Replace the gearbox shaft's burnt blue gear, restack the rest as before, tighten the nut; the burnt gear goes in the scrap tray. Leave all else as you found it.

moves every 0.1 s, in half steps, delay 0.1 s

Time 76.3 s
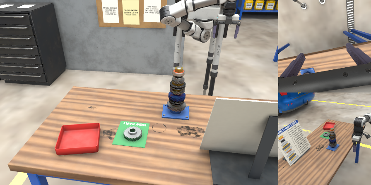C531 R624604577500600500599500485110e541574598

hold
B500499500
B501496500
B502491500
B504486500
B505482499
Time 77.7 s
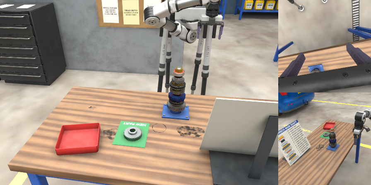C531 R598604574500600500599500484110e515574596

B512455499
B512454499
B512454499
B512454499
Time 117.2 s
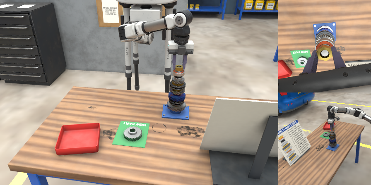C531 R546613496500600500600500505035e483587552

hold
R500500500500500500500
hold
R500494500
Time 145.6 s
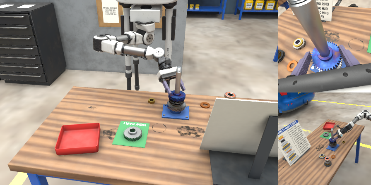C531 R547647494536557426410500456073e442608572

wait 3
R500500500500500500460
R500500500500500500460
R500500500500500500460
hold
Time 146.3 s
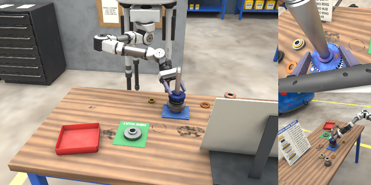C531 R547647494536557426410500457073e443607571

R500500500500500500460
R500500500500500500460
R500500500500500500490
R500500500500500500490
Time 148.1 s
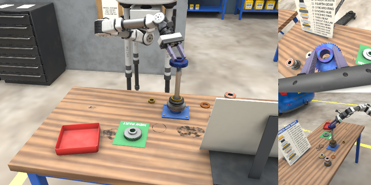C531 R546599493535558426410499457041e446585575

R401492453500510500500
R387498445498510500500
R383498443498510500500
R381500443498510500500
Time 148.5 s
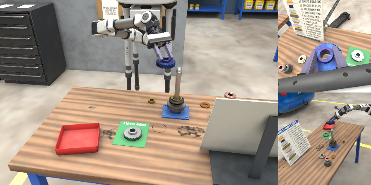C531 R527597484531558424407500462041e440589580

R381502445500510500500
R381510445500510500500
R383518445500510500500
R383526445498510500500
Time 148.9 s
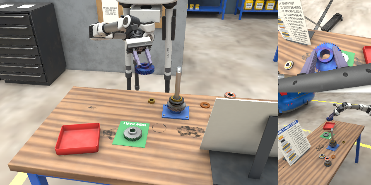C531 R503599472526558423405500468041e435595584

R385534447498510500500
R391546449498508500500
R395552449498508500500
R399560451500508500500
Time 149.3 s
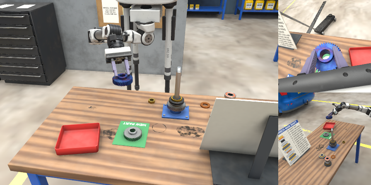C531 R479606460521557421403500475041e433602585

R401566453500508500500
R405568456500508500500
R405568454498508500500
R405568454498508500500
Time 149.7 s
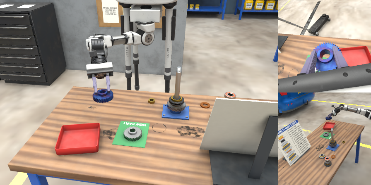C531 R458620450516558420402500480041e433611583

R405572456498508500500
R413578460500508500500
R427586464500508500500
R451588475
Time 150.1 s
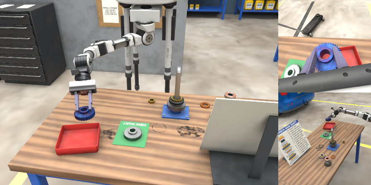C531 R439637441512558419401500486041e437620577

R472584485
R488560494
R498536498
R504510500
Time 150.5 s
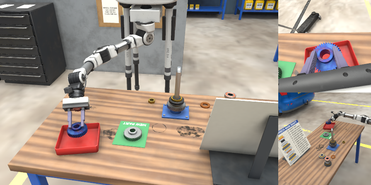C531 R430655437510558419401500488041e441628573

hold
R502494500
hold
hold
R500504502
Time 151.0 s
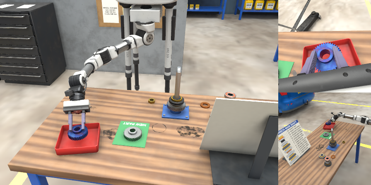C531 R431657437510558419401500488041e442629573

R500516502
R500538502
R502550502
R502548502
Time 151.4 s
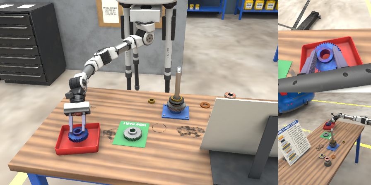C531 R431661437510558419401500488041e442631573

R500534502
R500520502
R500512502
R500504500
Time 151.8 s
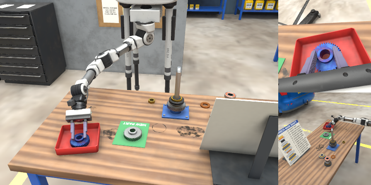C531 R431670437510558419401500488041e443636573

hold
hold
R500506500500500502524
hold
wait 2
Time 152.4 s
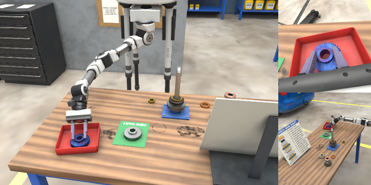C531 R431670437510557418401500488041e443636573

hold
hold
R500496500
R502484500
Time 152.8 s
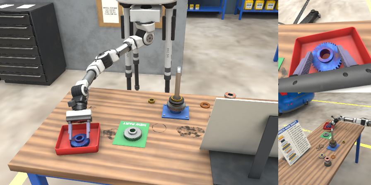C531 R431670437510557419401500488065e443636573

R518470504500500500500
R542464511500498500500
R574472520500494500500
R599482527500492500500
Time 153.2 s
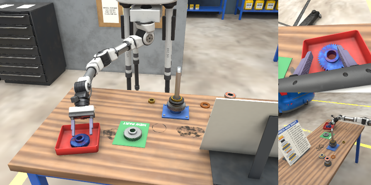C531 R437665438510557419401499487065e441634575

R619490533500492498500
R627492535500492498500
R629492535500490500500
R631492535500490500500
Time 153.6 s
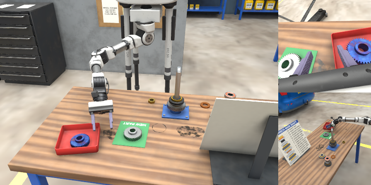C531 R461663445515557419402500482065e436633581

R621494533500490500500
R609496529500492498500
R583496522500494498500
R558496515500496500500
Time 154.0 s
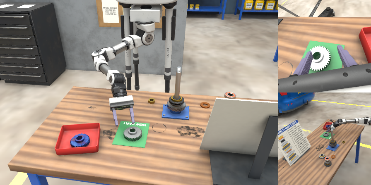C531 R484661451520557420403500476065e436634581

R530498509500496500500
R514500502
hold
hold
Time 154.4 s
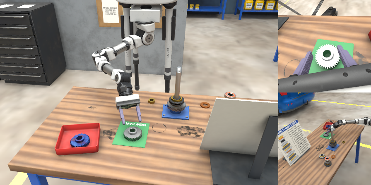C531 R490661453521557421403500474065e437635580

hold
R500508498
R500518492
R502534486
R503544480
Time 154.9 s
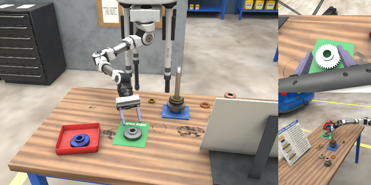C531 R490663452522557421403500474065e438636579

R502540482
R502528488
R500514496
hold
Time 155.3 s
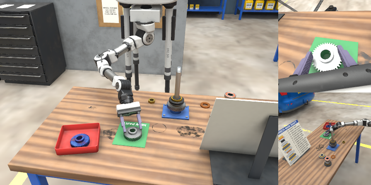C531 R491670449521557421403500474065e440639577

hold
R500500500
R500500500502500500460
R500500500502500500460
R500500500500500500460
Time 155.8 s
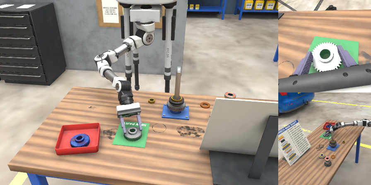C531 R491671449521557421403500474065e441639577

hold
hold
R500500500500500502460
R502500500500500500460
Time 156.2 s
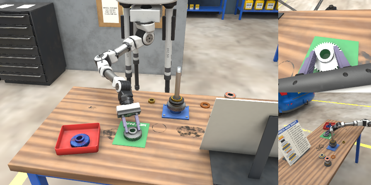C531 R491671449521557421403500474042e441639577

R502500500500500500490
R500498500500500500490
R502486500500500502490
R502468500
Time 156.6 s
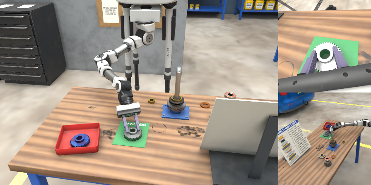C531 R491671449521557421403500474042e441639577

R506432502
R510402510
R523378521498498498500
R539374533498496498500
